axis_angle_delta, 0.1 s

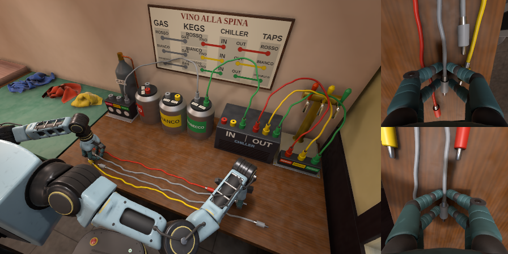R 300 -651 20, 0 0 -100, 100 -6 0, 4, tips 18 -10 130, 19 10 130, -19 12 131, -19 -14 131. L 396 38 19, 0 0 -100, -96 29 0, 4, tips 19 10 130, 19 -10 130, -19 -13 131, -19 14 131. Base. Camera -94 -552 806, 70 15 -70, 20 -98 -1

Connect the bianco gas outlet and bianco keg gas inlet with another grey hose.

right position: 0.0 0.0 2.8; rotation: 0.17 0.54 0.82 0.1; gripper: 0.0; thumb: 0.0 1.3 -0.6; index: 0.0 -2.0 -1.0; middle: 0.0 -2.4 -1.2; ring: 0.0 2.3 -1.1
left position: 0.0 0.0 2.8; rotation: -0.50 -0.83 -0.25 0.1; gripper: 0.0; thumb: 0.0 -1.4 -0.7; index: 0.0 2.2 -1.2; middle: 0.0 2.7 -1.4; ring: 0.0 -2.6 -1.4
base: 0.0 0.0 0.0
